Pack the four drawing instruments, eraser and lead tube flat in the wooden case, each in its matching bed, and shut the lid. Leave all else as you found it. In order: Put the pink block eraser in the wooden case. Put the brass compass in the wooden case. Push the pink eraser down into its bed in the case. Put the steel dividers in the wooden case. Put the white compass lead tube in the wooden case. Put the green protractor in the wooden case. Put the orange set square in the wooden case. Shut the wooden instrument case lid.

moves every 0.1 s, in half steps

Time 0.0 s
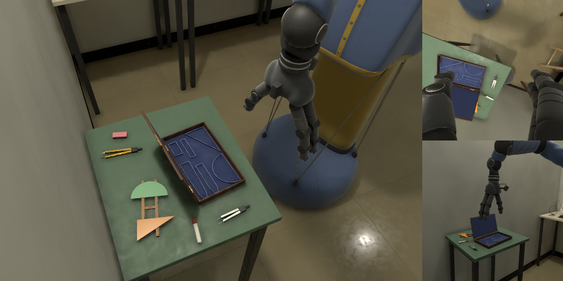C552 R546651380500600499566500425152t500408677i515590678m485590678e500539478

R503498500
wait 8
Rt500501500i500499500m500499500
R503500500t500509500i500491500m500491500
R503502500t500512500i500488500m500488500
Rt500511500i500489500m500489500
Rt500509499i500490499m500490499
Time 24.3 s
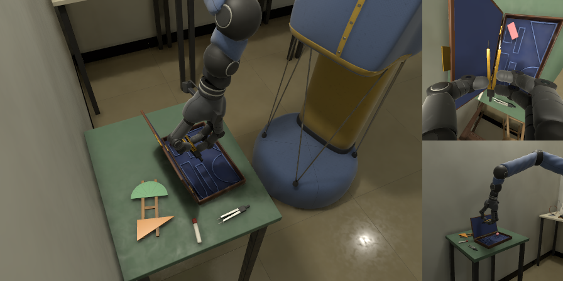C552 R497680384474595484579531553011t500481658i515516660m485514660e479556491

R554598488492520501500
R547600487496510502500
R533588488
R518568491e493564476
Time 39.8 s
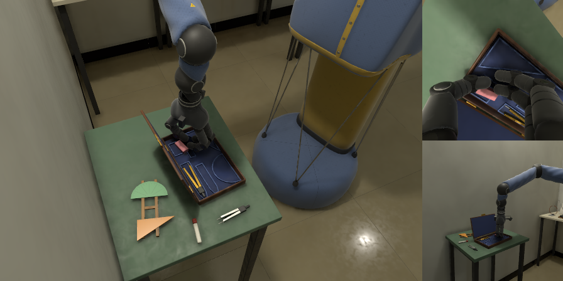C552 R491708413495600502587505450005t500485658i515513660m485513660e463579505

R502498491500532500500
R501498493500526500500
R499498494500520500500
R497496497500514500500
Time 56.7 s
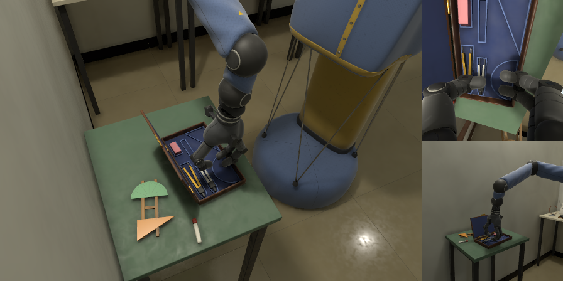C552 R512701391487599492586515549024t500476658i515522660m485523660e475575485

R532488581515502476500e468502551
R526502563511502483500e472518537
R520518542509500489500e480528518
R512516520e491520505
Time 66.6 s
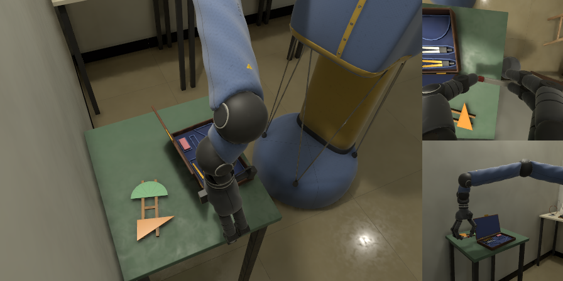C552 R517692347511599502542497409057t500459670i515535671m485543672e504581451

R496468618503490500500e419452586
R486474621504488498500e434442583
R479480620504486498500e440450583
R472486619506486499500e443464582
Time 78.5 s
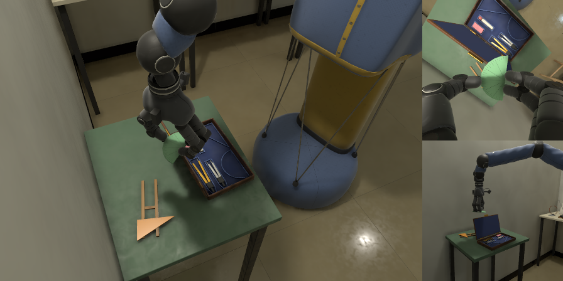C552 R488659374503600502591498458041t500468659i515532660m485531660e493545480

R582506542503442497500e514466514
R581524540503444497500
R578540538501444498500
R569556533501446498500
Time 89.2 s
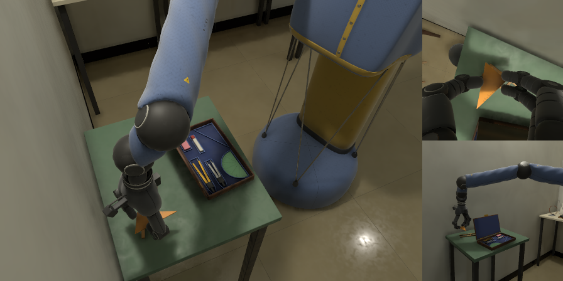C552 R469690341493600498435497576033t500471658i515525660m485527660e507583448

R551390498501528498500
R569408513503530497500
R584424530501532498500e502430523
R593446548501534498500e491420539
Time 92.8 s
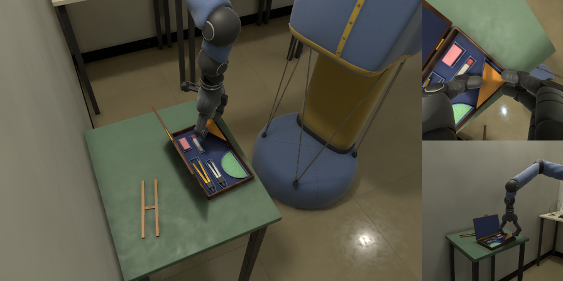C552 R506703426497600507540495592032t500471659i515525660m485527660e464570507

R499504502494498495500
R499508502494498495500e489510520
R503506500e496508505
Re500504500
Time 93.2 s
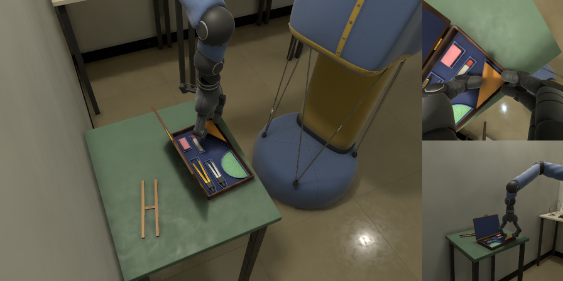C552 R506704426500600504539497592032t500471659i515525660m485527660e463572510

hold
R502498501
R502498501
hold
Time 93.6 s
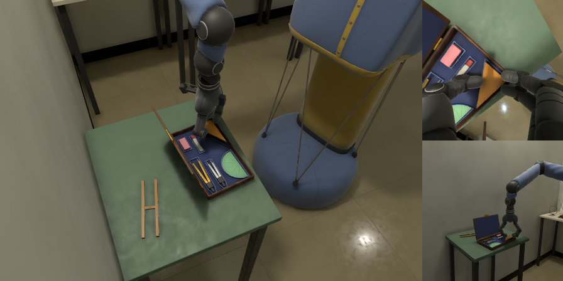C552 R506705426500600503539497592032t500471659i515525660m485527660e463572511

hold
hold
hold
R504498501
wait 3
Rt500502499i500499500m500498499
Rt500499500i500499500m500499500
Rt500498500i500502500m500502500
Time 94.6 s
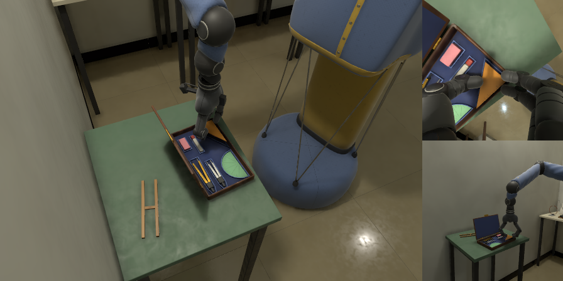C552 R506705426500600503539497592032t500471659i515525660m485527660e463572511

Rt500497500i500503500m500503500
hold
Rt500499500i500503500m500501500
Rt500501499
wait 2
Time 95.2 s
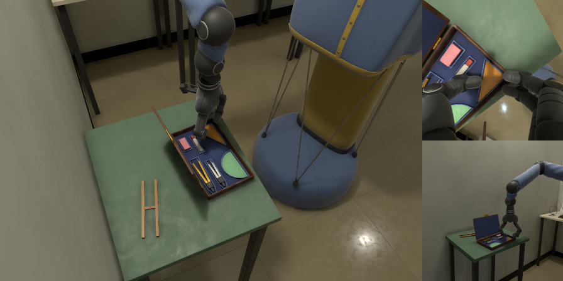C552 R506705426500600503539497592037t500469659i515529660m485529660e463572511

hold
R496472486502502501500t500506500i500495500m500495500
R488448474500506500500
R477430455499516502500i500495500m500495500
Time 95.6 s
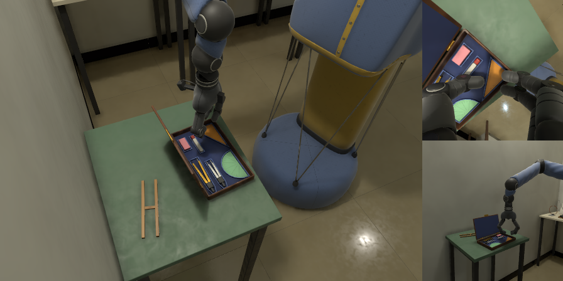C552 R504698422500600503542497591029t500474659i515525660m485525660e464569510

R470422445499528502500t500503500i500497500m500496500
R474416437499534502500t500499500i500499500m500499500
R477416443499538502500t500501499i500498499m500498499e524460481
R483414448499538502500t500499500i500499500m500499500e538434479
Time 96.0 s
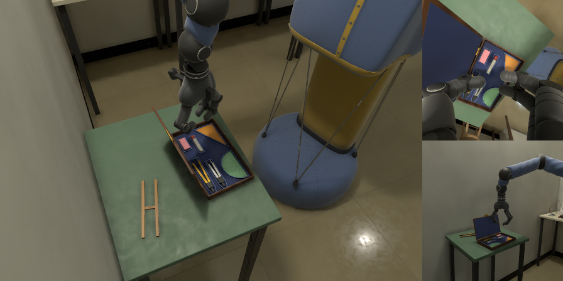C552 R498680410500600502564498577025t500475658i515523660m485523660e468561508

R484412450499540502500t500501499i500498499m500498499e536438481
R478416445499538502500t500499500i500501500m500500501e529462477
R464430440497536500500t500501500i500501500e533464473
R446448433497534500500i500501501e540464461
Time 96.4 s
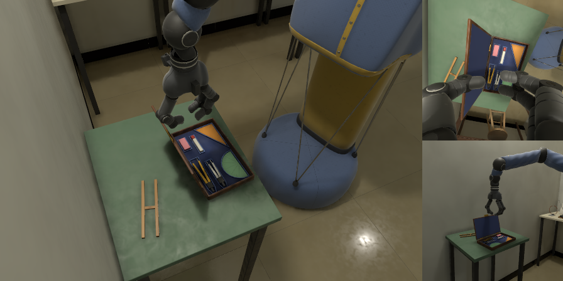C552 R491664397501600501583499556025t500475658i515523660m485523660e476550503

R436460430499528502500e535484451
R443482437499516502500e524508452
R456498453m500500499
R475502477
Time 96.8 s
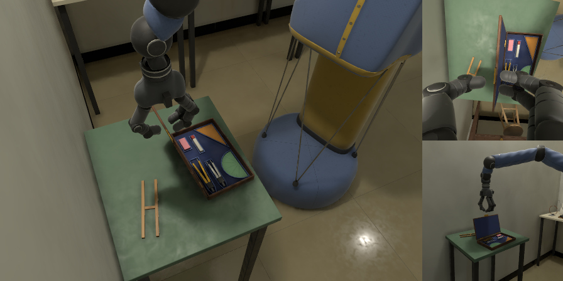C552 R479661385501600501588498547024t500476658i515523660m485523660e482548493

hold
R502498501
hold
hold
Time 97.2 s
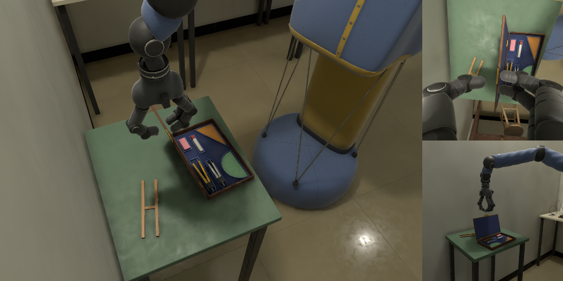C552 R479661385501600500588499547024t500476658i515523660m485523660e482548493

hold
hold
hold
R510516503
R517536504
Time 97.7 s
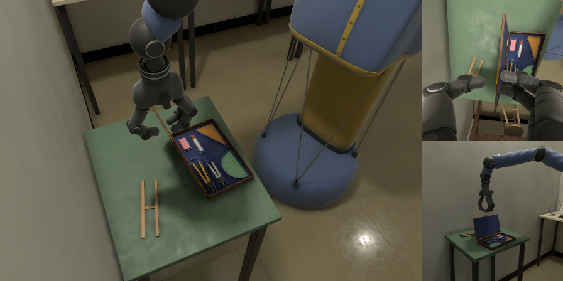C552 R479662385501600500588499547024t500476658i515523660m485523660e482549493

R519542505
R518534507
R521518512
R530504517
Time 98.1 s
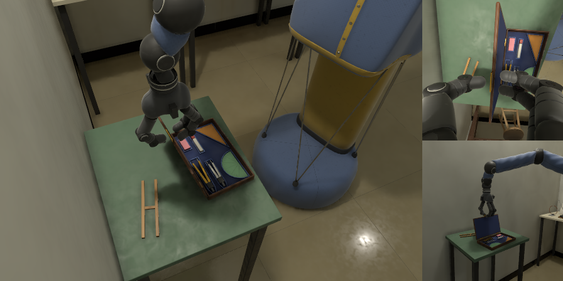C552 R483670387501600500588499547024t500476658i515523660m485523660e479553493

R546494522
R558492530e496492515
R570498537e494492516
R578508541
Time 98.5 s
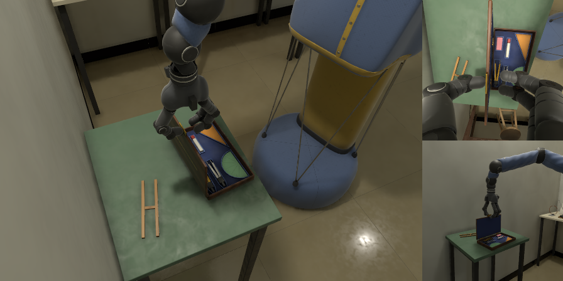C552 R495670393500600500588500547024t500476658i515523660m485523660e478551497

R581524540500500503500
R576536539498500506500t500497501i500503500m500503501
R566546533494500511500t500497500m500503500
R554550529491500514500t500496500i500504500m500504500e500514487
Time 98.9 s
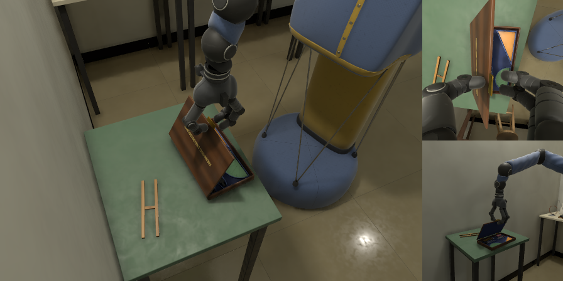C552 R510677401495600497588506547028t500474659i515525660m485524660e476553498

R545556524490498518500t500496500i500504500m500504500
R539556519488498521500
R531556515489500520500t500496500i500504500m500504500
R524552512490500518500
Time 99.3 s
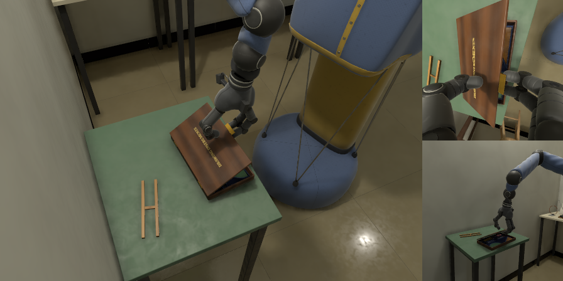C552 R518690405481598489586522546036t500470659i515529660m485528660e478556492

R516548508492500516500t500496500i500503500m500504500e517518460
R513544506492500516500
R510536503493500515500t500497500i500503500m500503500
R507528504494500511500
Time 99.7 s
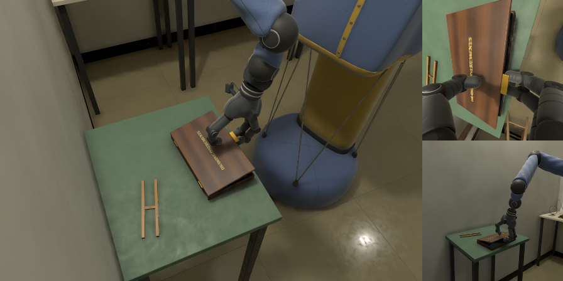C552 R520700406469594484583535544043t500466658i515532661m485532660e482559483

R504520501495500509500m500501500
R503516503
R504510501499500504500
R503506500
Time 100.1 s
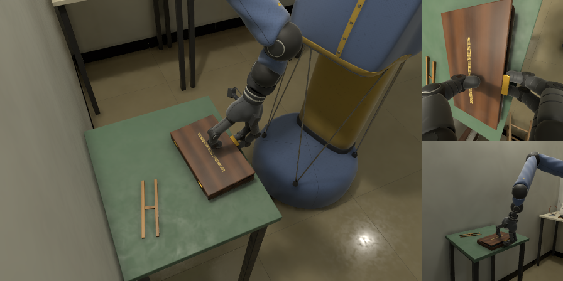C552 R520704407465592482581539543046t500465658i515534661m485534660e484562479

R503504500499500502500
R502504501499500502500
R502502501
R503502500
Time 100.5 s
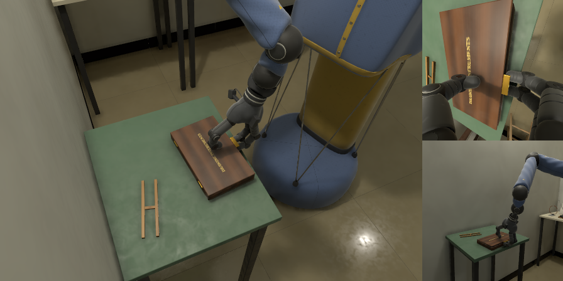C552 R520705407464591481581540543046t500465658i515534661m485534660e484563479

R503502500499500502500
hold
R504500501
R506498502
